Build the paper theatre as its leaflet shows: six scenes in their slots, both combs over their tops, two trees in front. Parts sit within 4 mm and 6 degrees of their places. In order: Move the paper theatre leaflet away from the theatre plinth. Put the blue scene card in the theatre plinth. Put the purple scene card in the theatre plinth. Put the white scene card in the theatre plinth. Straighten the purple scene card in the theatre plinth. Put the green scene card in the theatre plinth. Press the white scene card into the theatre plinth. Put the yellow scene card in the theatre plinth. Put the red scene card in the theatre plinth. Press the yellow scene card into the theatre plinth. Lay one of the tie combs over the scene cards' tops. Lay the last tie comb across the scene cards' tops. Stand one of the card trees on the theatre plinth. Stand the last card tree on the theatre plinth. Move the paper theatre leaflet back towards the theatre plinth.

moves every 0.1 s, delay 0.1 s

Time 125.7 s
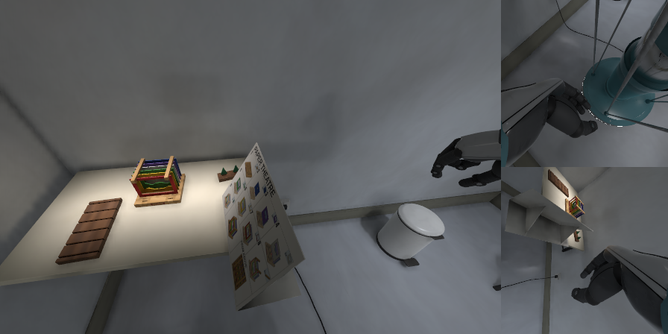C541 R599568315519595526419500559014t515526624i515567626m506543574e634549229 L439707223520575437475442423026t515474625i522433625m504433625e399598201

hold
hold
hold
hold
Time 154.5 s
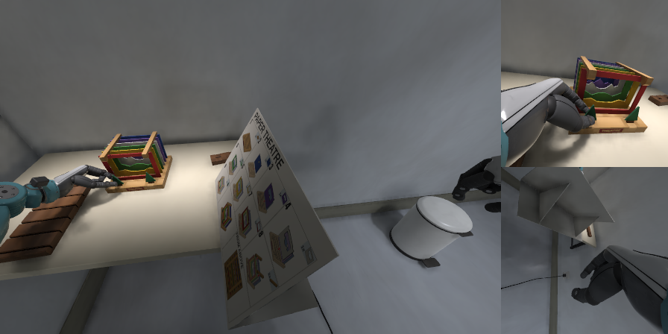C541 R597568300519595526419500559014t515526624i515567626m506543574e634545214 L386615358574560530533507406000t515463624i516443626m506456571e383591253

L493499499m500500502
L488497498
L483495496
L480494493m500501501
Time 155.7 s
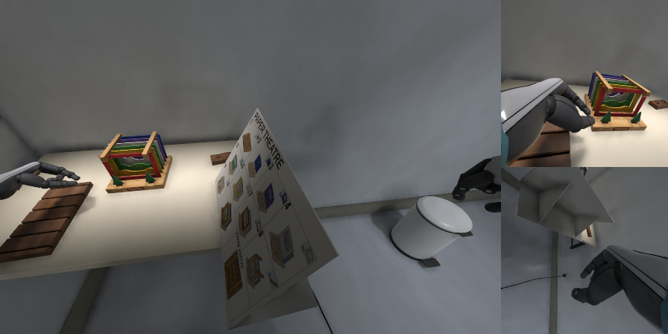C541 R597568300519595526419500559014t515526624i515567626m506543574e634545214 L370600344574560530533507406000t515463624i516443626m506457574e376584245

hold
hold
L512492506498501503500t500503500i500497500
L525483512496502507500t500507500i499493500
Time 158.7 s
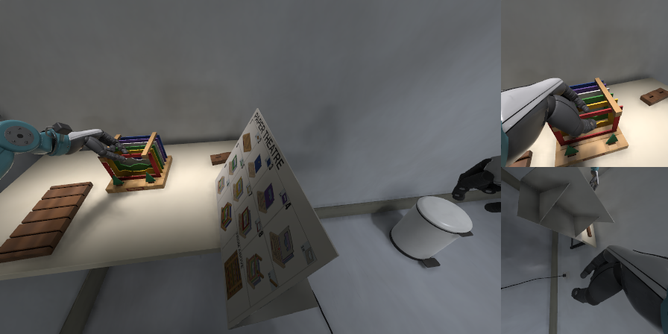C541 R597568300519595526419500559014t515526624i515567626m506543574e634545214 L400593365557581517526502403009t515470624i515436626m506457574e375571263

L500500499
hold
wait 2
L500499501
L500498502
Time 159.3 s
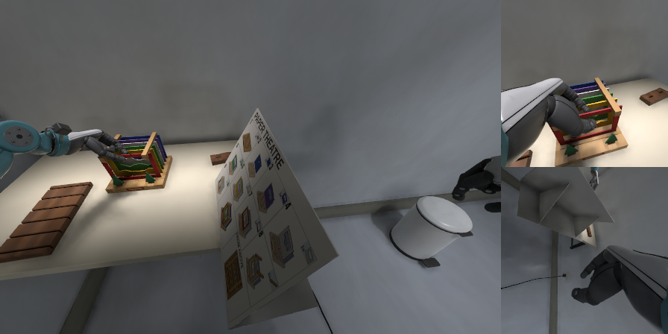C541 R597568300519595526419500559014t515526624i515567626m506543574e634545214 L400593365557580517526502403009t515470624i515436626m506457574e375571263

L500494502
L500488501
L500478499
L500472499
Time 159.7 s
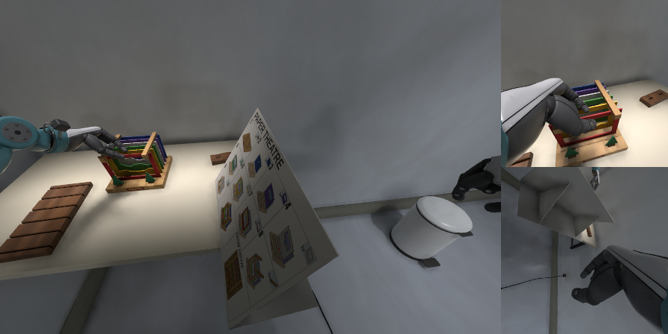C541 R597568300519595526419501559014t515526624i515567626m506543574e634545214 L400589366557580517526502403009t515470624i515436626m506457574e375569264

L500479499
hold
hold
hold
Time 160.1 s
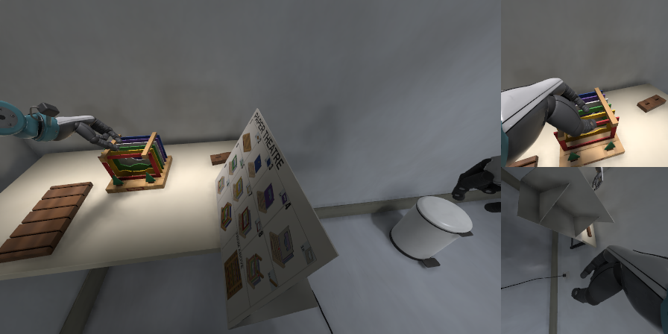C541 R597568300519595526419501559014t515526624i515567626m506543574e634545214 L400582365557581517526502403009t515470624i515436626m506457574e375567265

R500498500 L500498500
R500494499e500498501 L500493500e501495500
R500487499e499495501 L500486499e503491500
R500481499501500500500e499492503 L499480499e504486500
R500476499e498494507 L499477499e505484501
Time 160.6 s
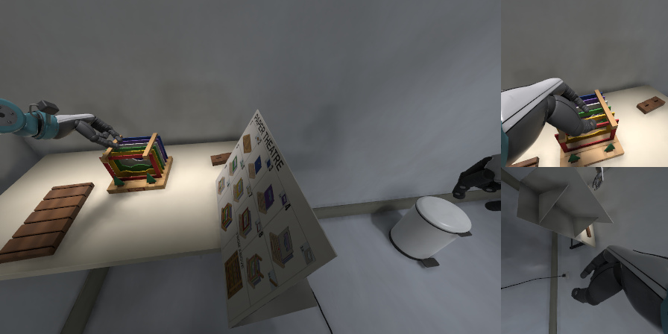C541 R597567301519595526419500559014t515526624i515567626m506543574e634547216 L400581366557580517526502403009t515470624i515436626m506457574e375568266

R500474500e497494509 L500474500e505482502
R500476500e497491508 L500476500501500500500e505482501
R500479500e497488505 L500479500e505482500
R500478500e497485504 L500479500e505481500
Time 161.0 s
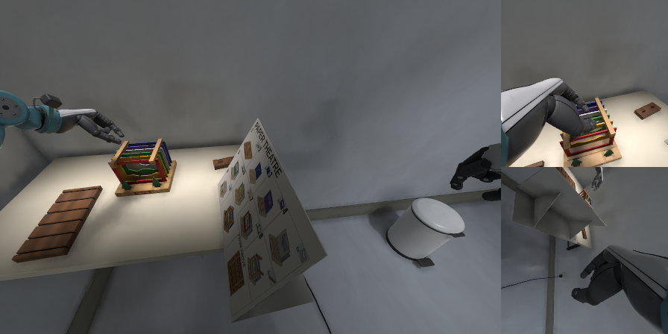C541 R598565304519594527419500559014t515526624i515567626m506543574e634552222 L400579370557580517525503403009t515470624i515436626m506457574e378569271

R500480500e497484502 L500479500e505480501
R500478500e497483503 L501478500e505479501
R500478500e497483502 L500478500e504479501
R500479500e497483503 L500479500e504480501
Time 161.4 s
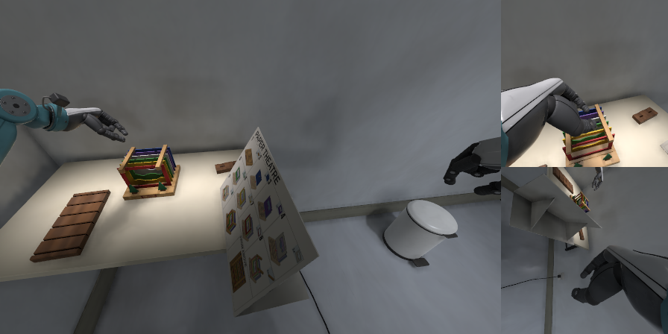C541 R598566308519595526419500559014t515526624i515567626m506543574e633555228 L401580374557580517525503403009t515470624i515436626m506457574e381570275

R500480501e497484502 L500481500e505481501
R500479501e497482502 L500479500e505479501
R500479500e497481501 L500479500e505478501
R500479500e497480501 L500479501499499500500e505478501
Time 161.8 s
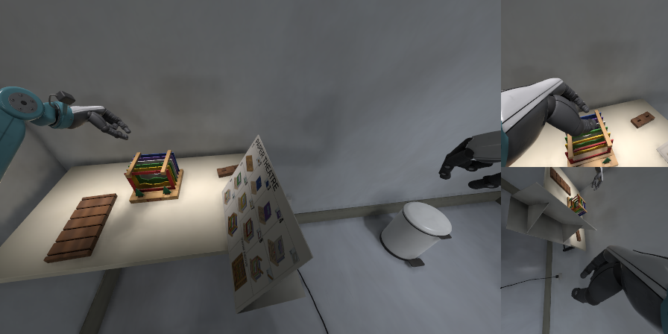C541 R599566312519594526419500559014t515526624i515567626m506543574e633557232 L402580377557580517525503403009t515470624i515436626m506457574e383571278

R500479501e497481502 L500479501e505479502
R500481501e497482502 L500482501e505481501
R500487501499500500500e498483499 L500487500e505483500
R500493500 L500494500e505492500
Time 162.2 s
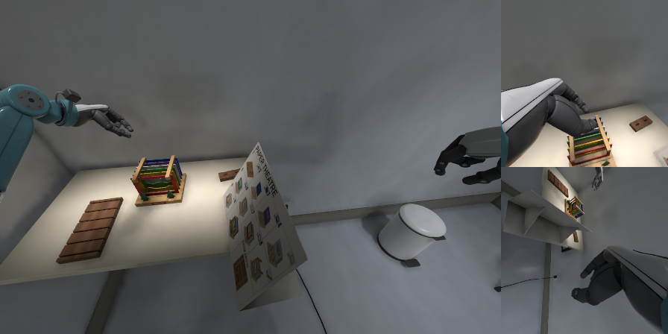C541 R599567316519595526419500559014t515526624i515567626m506543574e632558235 L402581381557580517526502404009t515470624i515436626m506457574e386571282

R500498500
L501501501
hold
hold
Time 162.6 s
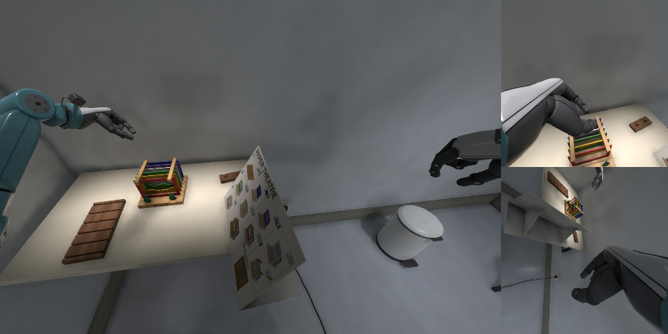C541 R599569316519595525419501559014t515526624i515567626m506543574e632560236 L402583382557580517526502404009t515470624i515436626m506457574e387573283

hold
B500496502
B500484507
B501469514
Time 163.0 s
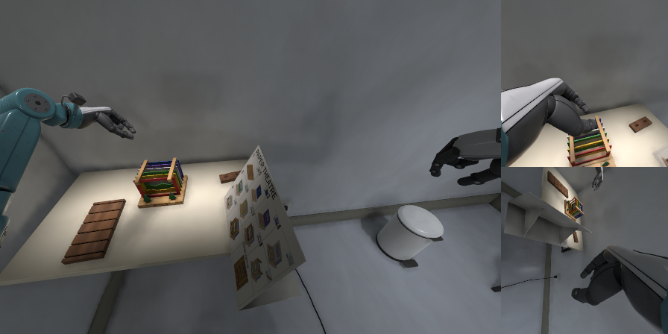C541 R599568316520595526419501559014t515526624i515567626m506543574e632560236 L402583382557580517526502404009t515470624i515436626m506457574e388573283

B502456519
B502449521
B502449521
B502457518
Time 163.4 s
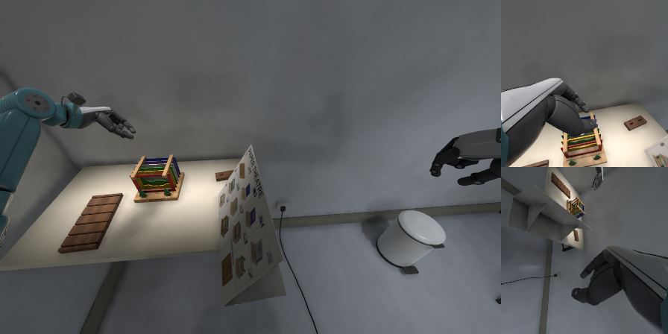C541 R599569316520595526419501559014t515526624i515567626m506543574e632560236 L402583382557580517526502404009t515470624i515436626m506457574e387573283

B501471513
B500488506
hold
hold
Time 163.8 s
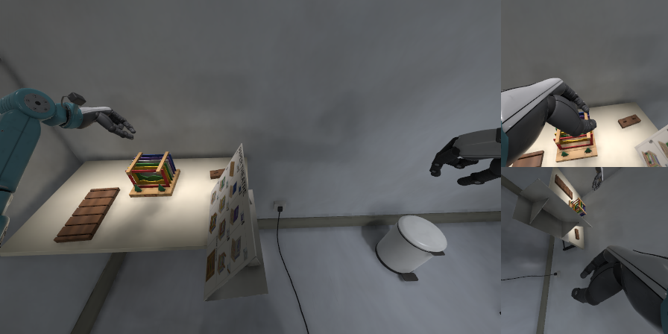C541 R599569316519595526419500559014t515526624i515567626m506543574e631560236 L402583382557580517526502404009t515470624i515436626m506457574e386573283

L499500500
hold
hold
hold
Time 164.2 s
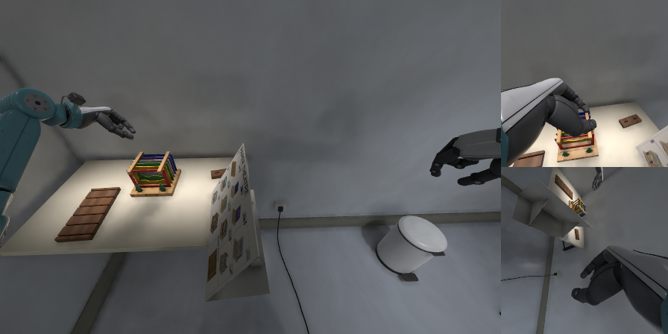C541 R599569316519595526419501559014t515526624i515567626m506543574e632560236 L402583382557580517526502404009t515470624i515436626m506457574e387573283

hold
hold
Li500499500
Lt500504501i500494501m500500503
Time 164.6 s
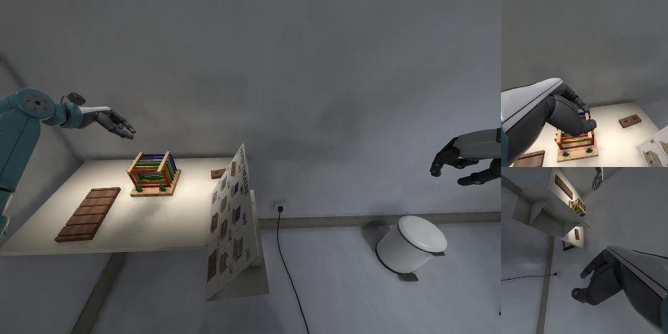C541 R599568316519595526419501559014t515526624i515567626m506543574e632560236 L402583382557580517526502404009t515470624i515436626m506457574e387573283

Lt500515502i501482502m499496520
Lt500527502i501470501m498475542
Lt501532499i504466498m497451545
Lt500528496i503478497m498443529
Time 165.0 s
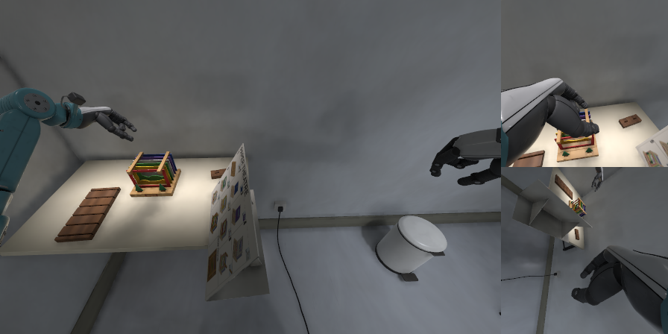C541 R599568316519595526419501559014t515526624i515567626m506543574e632560236 L402583382557580517526502404033t515484626i516419628m505453596e387573283

Li505487497m500464509
Lt500509498m501481501
Li502497499m501492500
hold
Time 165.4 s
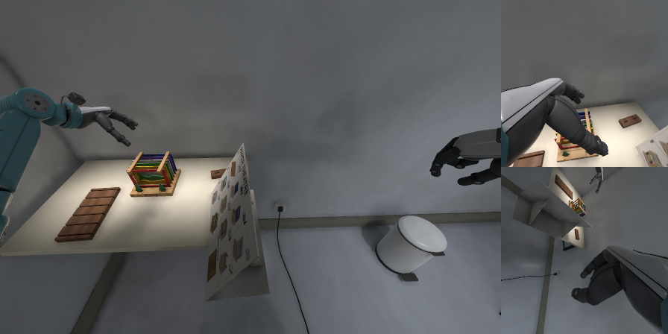C541 R599568316519595526419501559014t515526624i515567626m506543574e632560236 L402583382557580517526502404096t515512623i521394624m504397625e387573283

L501500499t500493502i500502501m500502500
L505498489500504502500t500488501i500507501m500510499
L510495476500508505500t500488501i500513501m500511500
L516492464500513507500t500489500i500514501m500512500
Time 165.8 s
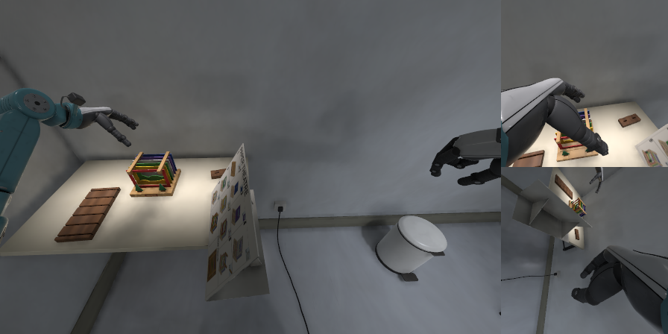C541 R599568316519595526419501559014t515526624i515567626m506543574e632560236 L403583380557581516524502403094t515506625i521397625m504398625e386573282

L520489456500516508500t500489500i500512500m500513500
L522489452499517509500t500488500i500512500m500512500
L524489451499518509500t500488500i500511500m500512500
L527488453499518509500t500489500i500511500m500512500
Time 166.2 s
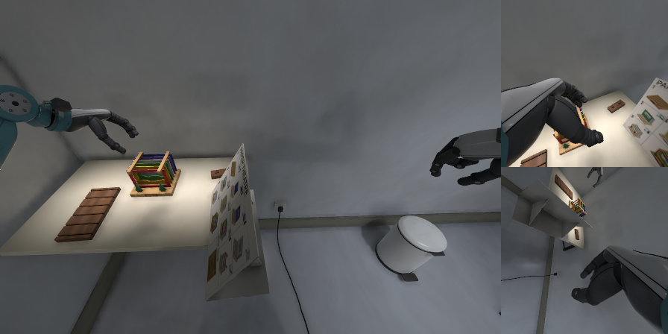C541 R599568316519595526419501559014t515526624i515567626m506543574e632560236 L411579362548587506504504400063t515492625i521414626m504414625e379572272

L529487456499518509500t500490500i500512500m500512500
L534486464499518509500t500491500i500512500m500512500
L538484473499517509500t500491500i500506500m500505500
L542482482498517510500t500497500i500504500m500504500
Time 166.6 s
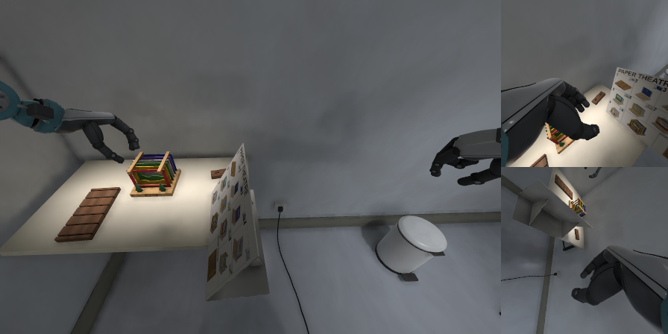C541 R599568316519595526419501559014t515526624i515567626m506543574e632560236 L423574344536593494478502403036t515480625i521429626m504429625e375569267

L545482489498517510500t500497500
L549480495499517510500t500498499i500504499m500503499
L552479498499517510500t500498500i500501500m500501500
L554479498499517510500e537476545
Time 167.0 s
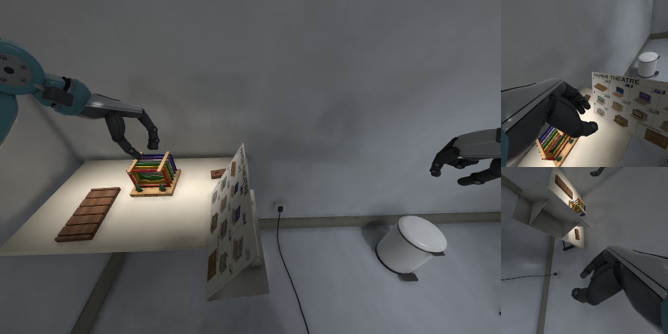C541 R599568316520595526419501559014t515526624i515567626m506543574e632560236 L441567338519597486455496411027t515475625i521433625m504433625e384565283

L555479498499516510500e532463537
L554479497499516510500e533457532
L553479497499516509500e538459528
L553480498499516509500e543460524
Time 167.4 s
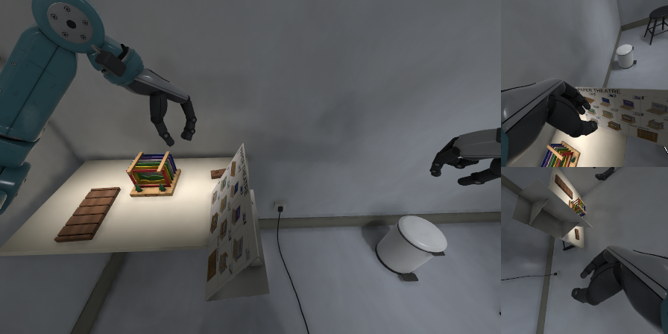C541 R599568316520595526419501559014t515526624i515567626m506543574e632560236 L463558337499598481436485425026t515474625i521433626m504433625e399551300

L551483498499517510500e543460518
L545491499500517510500e544467514
L538499500500516509500
L534513502500516508500
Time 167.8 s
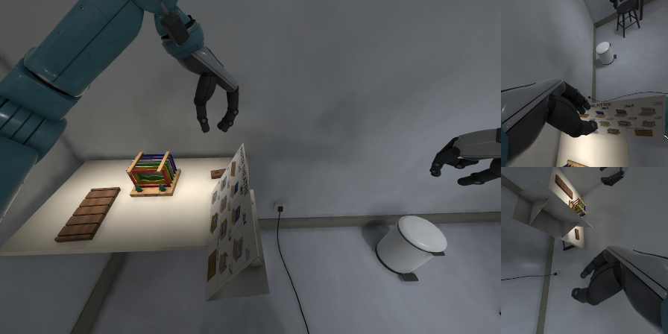C541 R599569316520595526419501559014t515526624i515567626m506543574e632560236 L485551336477596483422471445026t515474625i521433626m504433625e422534309

L531527504500517507500
L525540506500518507500
L518548507500518507500
L513553508500518507500
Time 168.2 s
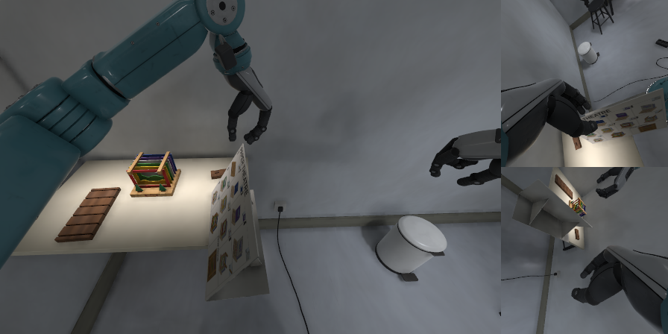C541 R599569316520595526419501559014t515526624i515567626m506543574e632560236 L496561338464593489415463463026t515474625i521433626m504433625e432537312

L512553508500518507500
L510549507500516507500
L508544505501514506500
L505537503501509503500e506514500
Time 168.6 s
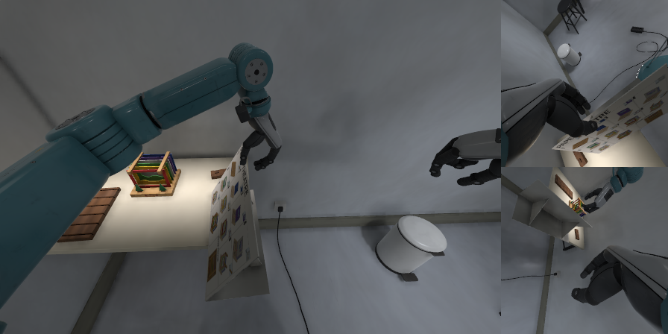C541 R599569316519595526419501559014t515526624i515567626m506543574e632560236 L501583342453588499413453486026t515474625i521433626m504433625e440547312

L503530501e500513499
L500518501e499507500
L500507500
hold
